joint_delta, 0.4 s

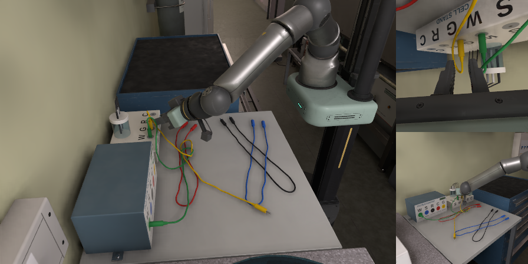R joints -58 56 -27 73 -48 53 -70, 664 318 105, 69 -51 -51, 60 80 -1, 21. Torso joints 534. Camera 589 1093 587, -4 -82 -57, -100 7 -3

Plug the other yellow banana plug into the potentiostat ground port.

R532455615447633574399501
